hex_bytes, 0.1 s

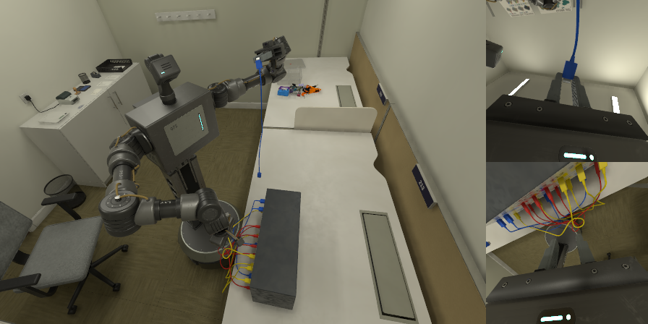R -135 844 423, 5 98 21, -41 21 -89, 34. L 32 339 878, -48 -15 -86, 85 -29 -43, 20. Base. Camera 1127, -6 71 70, 100 9 0

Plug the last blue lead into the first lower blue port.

800800800800800800B198267FD98C7D68417EAFFF800800800
